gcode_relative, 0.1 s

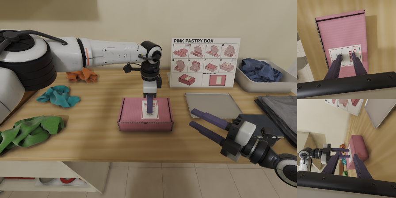R 439 -170 135, 73 66 -19, -19 -7 -98, 50. L 544 -2 85, 0 0 -100, 100 0 0, 38. Base. Camera 152 1 505, 73 1 -69, 1 -100 0

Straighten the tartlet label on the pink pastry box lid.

T1 G91 G1 X0.1 Y-1.7 Z0.4
T2 G91 G1 X-0.3 Y0.0 Z-1.1 A0.0 B-1.7 C0.0 S38.0
